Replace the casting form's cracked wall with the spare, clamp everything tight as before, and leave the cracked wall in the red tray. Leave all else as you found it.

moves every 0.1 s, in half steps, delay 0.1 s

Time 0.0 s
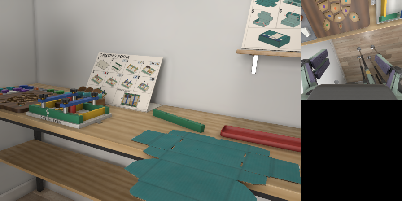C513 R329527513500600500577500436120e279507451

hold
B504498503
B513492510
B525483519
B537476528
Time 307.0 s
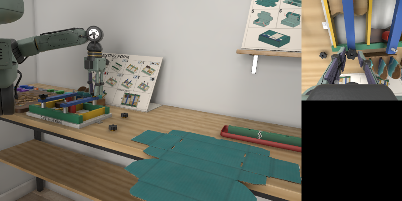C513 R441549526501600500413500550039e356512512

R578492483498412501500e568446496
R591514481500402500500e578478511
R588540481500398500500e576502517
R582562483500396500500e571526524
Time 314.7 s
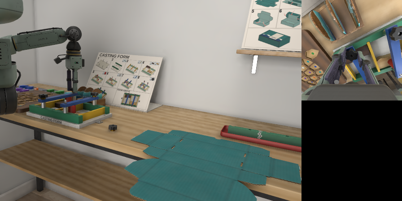C513 R412553540499600500549500413031e335516502

R501502504500620500500e499496498
R502502503500618500500e501502502
R502502503499618498500e497504500
R502502503499620498500e501504502
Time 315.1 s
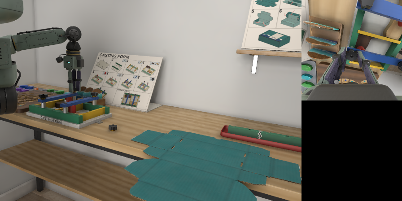C513 R412553541500600500456500410031e334516502

R501502502500622500500e500502500
R501502502500622500500e500500500
R501502502499620498500e500500500
R501502502500618500500e500498500
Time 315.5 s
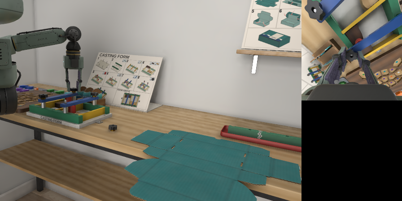C513 R412553541500600500403500476031e334516502

R501502502500620500500e501508504
R500502500500620500500e500500500
R500502500500618500500e500510503
R500502500500612500500e499524508
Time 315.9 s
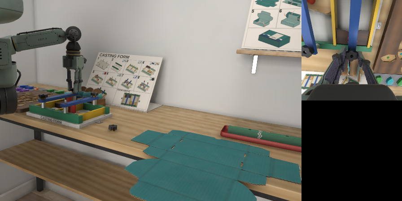C513 R412553541500600500419500558031e334516502

R500502500500574500500
hold
R500502500500504500500
hold
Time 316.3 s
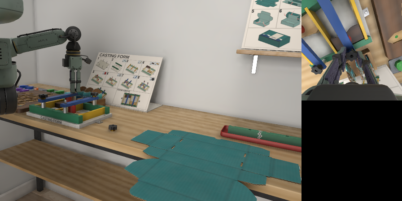C513 R412553541500600500442500581031e335519503

R500502500500498500511
R500502500500494500500
R499502498500482500500
R497500500500442500500e498480491
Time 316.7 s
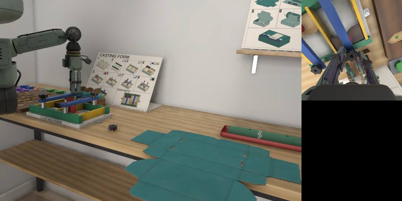C513 R412554541500600500437500578042e334519503

R498498501500404500500e498464484
R501498502500384500500e498458481
R502500499500378500500e500456480
R500500500500380500500e499456478
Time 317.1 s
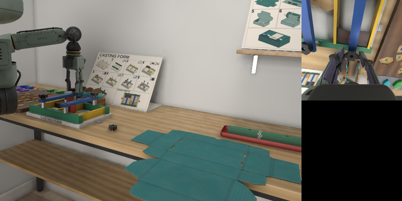C513 R412554541500600500402500522042e334513501

R500498500500382500500e500476487
R500498500500382500500
R500500500500380500500e498504501
R500500500500378500500
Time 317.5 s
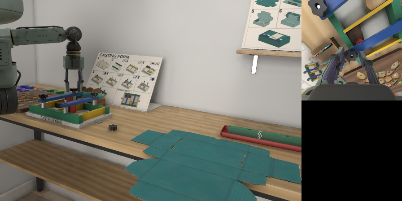C513 R412553541499600500420500440042e335507497

R500500500500378500500e498504501
R500498500500382500500
R500500500500382500500e498506501
R500500500500382500500e498508504
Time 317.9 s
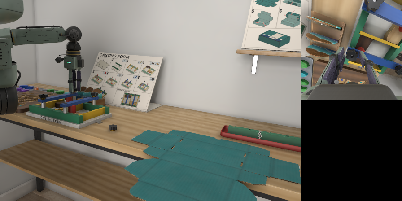C513 R412553541500600500495500400042e334507497

R500502500500378500500e500506503
R500500500500380500500e502496499
R500500500500380500500e500496497
R500498500500380500500e500504503
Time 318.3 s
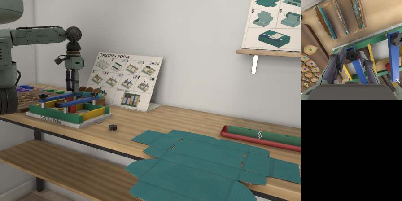C513 R412553541500600500575500433042e334507498

R500500500500380500500
R500500500500378500500e500504503
R500500500500378500500
R500500500499382498500e498504501
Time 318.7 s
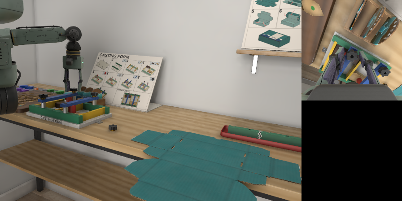C513 R412553541500600500599500515042e334507498

R500498500500382500500e500500500
R500500500500378500500e502504503
R500500500500388500500
R500500500500426500500
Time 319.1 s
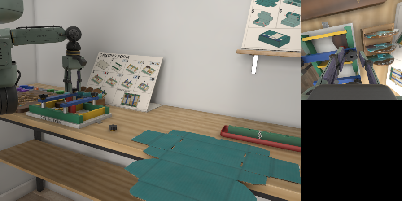C513 R412553541500600500553500585042e334507498

hold
hold
hold
R500500500500506500460
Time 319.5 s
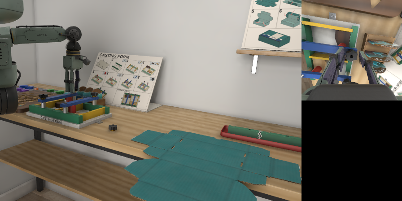C513 R412553541500600500533500594042e335505497

R500500500500518500460
R500500500500558500460
R500500500500596500462e498536517
R500500500500614500500
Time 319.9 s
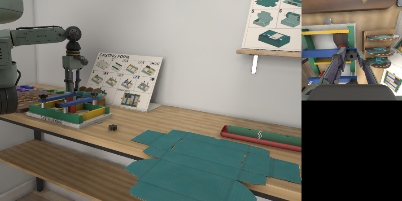C513 R412553541500600500566500575032e334510499

R500500500500620500500e501542522
R500500500500622500500e501522512
R499500498500622500500e500508503
R499500498500622500500e500502500
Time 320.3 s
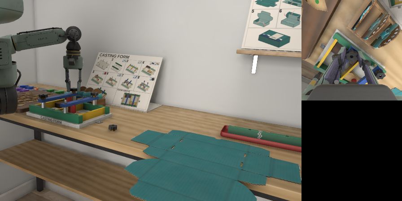C513 R412553541500600500600500496031e334515502

R499500498500618500500e500500500
R499500498500620500500e500508503
R497500500500620500500e500500500
R497500500500620500500e501502502
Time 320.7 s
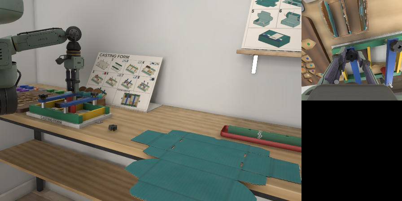C513 R413553541500600500561500421031e335516502

R497500500500622500500e498494497
R498500501500618500500e500500500
R498500501500622500500e498496497
R497500502500620500500e500502500
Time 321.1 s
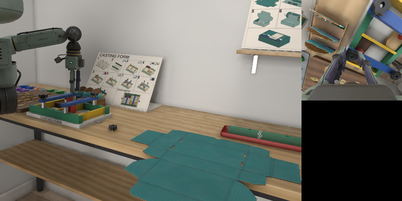C513 R412553541500600500478500403031e334516502

R497500502500620500500e498496497
R497500502500620500500e501502502
R500500503500620500500e500492497
R500500503500620500500e500506503
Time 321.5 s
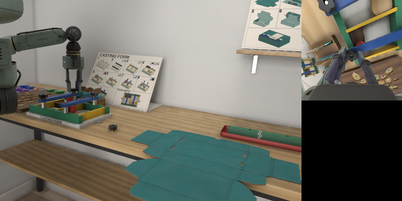C513 R412553540500600500411500455031e334515502

R500500503500620500500e499498498
R500500503500620500500e498506501
R500500503500622500500e499498498
R500500503500622500500e501502502
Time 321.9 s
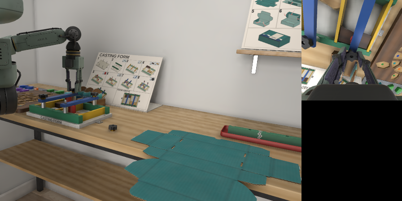C513 R412553540500600500405500530031e334516502

R501500502502612499500e499516506
R501500502500570500500
hold
hold
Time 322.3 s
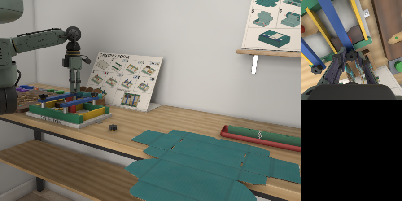C513 R412553541500600500442500581031e335519503

hold
R501500502500494497511
R501500502502482499500
R501500502500442500500e497478490
R500500500500402500500
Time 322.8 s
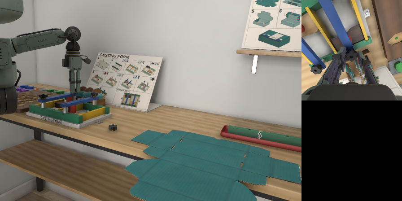C513 R412553541500600501434500575039e334517502

R500500500500382500500e497458480
R500500500500380500500e499454478
R500498500500378500500e500454477
R500500500500376500500e500480490
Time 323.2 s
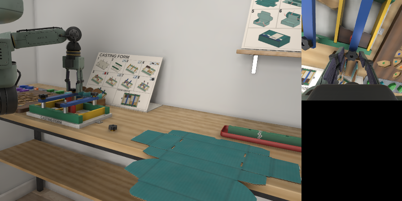C513 R412554541500600500401499512042e334510499

R500500500500378500500
R500500500499378498500e498504501
R500498500500376500500e498506501
R500500500500380500500e500502500
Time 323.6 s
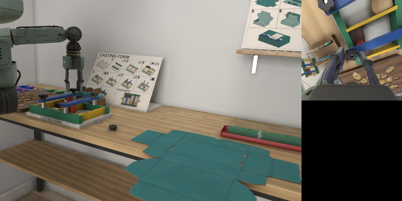C513 R412553541500600500429500429042e334507497

R500500500500378500500e500506503
R500500500500378500500
R500500500500376500500e500498500
R500500500500376500500e502496499
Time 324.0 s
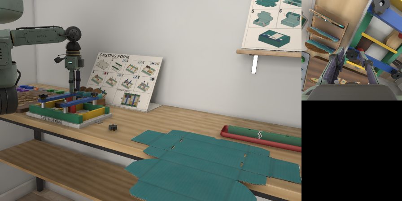C513 R412553541500600500509500400042e334507498

R502500499500376500500e500506503
R500500500500378500500e504500502
R500500500500376500500e501502502
R500500500500378500500e500504503
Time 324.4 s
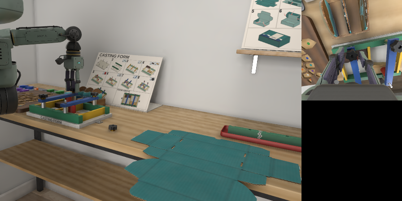C513 R412553541500600500590500456042e334507498

R500500500499380498500e500500500
R500500500500376500500e500506503
R500500500500376500500
R500500500500378500500e500500500
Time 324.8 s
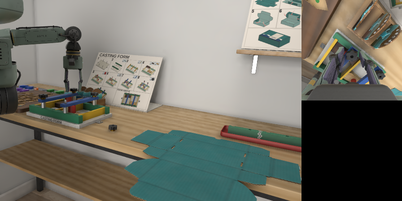C513 R412553541500600500591500541042e334507498

R500500500500376500500
R500500500500384500500e500506503
R500498500500426500500
hold
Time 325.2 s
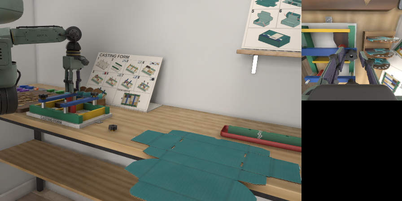C513 R412553541500600500531500595042e334508498

R500500500500496500500
hold
R500500500500502500460
R500500500500506500460
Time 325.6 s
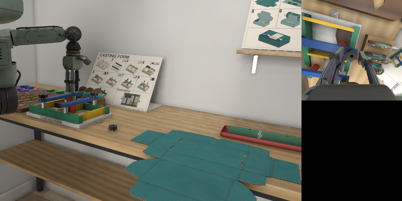C513 R412553541500600500526500597042e334507498

R500500500500518500460
R500500500500558500462
R500500500500598500500
R500500500500620500500e501544522
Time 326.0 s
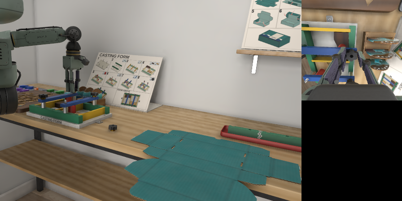C513 R412553541500600500553500585032e334510499

R500500500500620500500e502518509
R500500500500622500500e500506503
R500500500500622500500e500498500
R500500500500624500500e500500500
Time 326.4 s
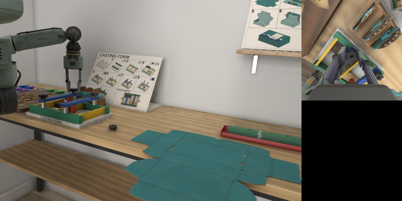C513 R412553541500600500599500513031e334515502

R498500501500622500500e499498498
R498500501500624500500e500502500
R498500501500622500500e499498498
R498500501500620500500e500502500
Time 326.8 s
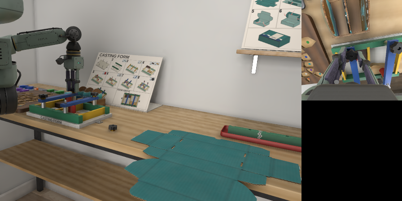C513 R412553541500600500564500423031e334515502

R498500501500622500500e499498498
R498500501500624500500e500500500
R498500501500624500500e499498498
R498500501500624500500e501502502
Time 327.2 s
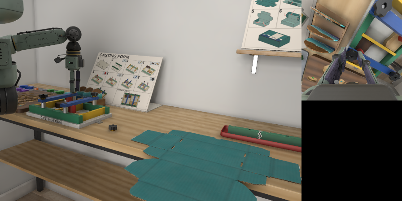C513 R412553541500600500480500402031e334515501

R500500503500622500500e500508503
R500500503500622500500e500500500
R500500503500620500500e501502502
R500500503500622500500e500500500
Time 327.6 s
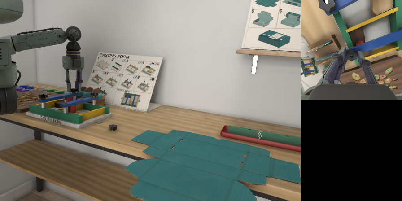C513 R412553541500600500411500454031e334516502

R500500503500622500500e501502502
R500500503500622500500e499498498
R501500502500622500500e501510504
R501500502500624500500e502512506
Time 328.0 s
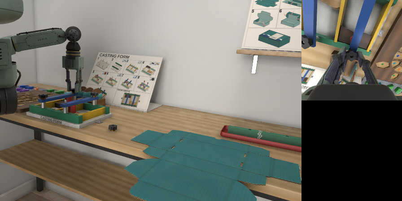C513 R412553541500600500408500540031e334517502

R501500502500614500500e498504501
R501500502500574500500
R501500502500530500500
hold
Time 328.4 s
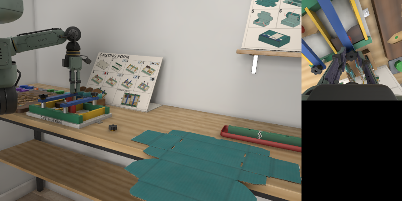C513 R412553541500600500443500582031e334518503

hold
R500500500500494500511
R500500500500480500500e499490496
R500500500500442500500e499474488
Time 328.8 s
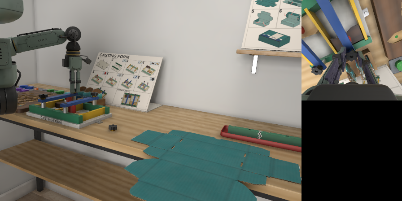C513 R412554541500600500438500579036e334517502

R500500500500404500500
R500500500500384500500e498460481
R500500500500382500500e500454477
R500498500500380500500
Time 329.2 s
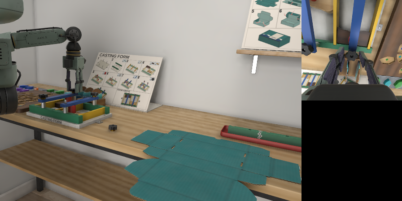C513 R412554541500600500401500513042e334509498

R500500500500382500500e500488493
R500500500500380500500e498508504
R500500500500382500500
R500500500500382500500e500504503
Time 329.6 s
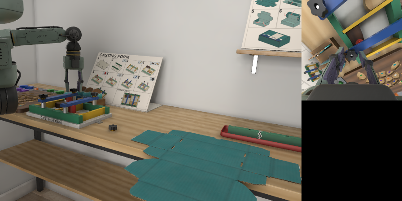C513 R412554541500600500426500433042e334507498

R500498500500380500500
R500500500500380500500e497504500
R500500500500380500500e500500500
R500500500500382500500e500506503
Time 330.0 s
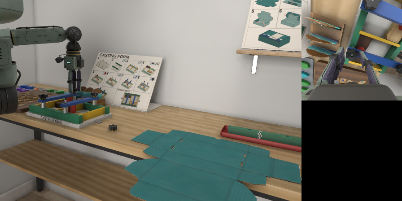C513 R412554541500600500503500400042e334507498

R500500500500378500500
R500500500500380500500e502498499
R500500500500382500500e500506503
R500500500500382500500e501502502
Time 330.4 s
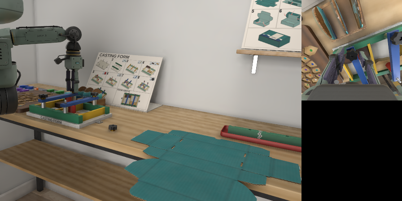C513 R412553541500600500579500439042e334507498

R500500500500380500500e500504503
R500500500500380500500
R500500500500382500500e500500500
R500500500500382500500e500500500
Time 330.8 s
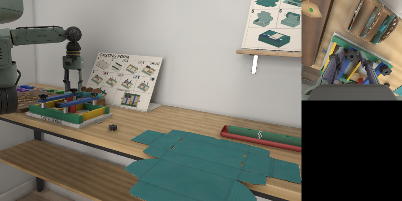C513 R412554541500600500599500511042e334507497

R500500500499380498500e500506503
R500500500500380500500e498504501
R500500500500388500500e500506503
R500500500500428500500
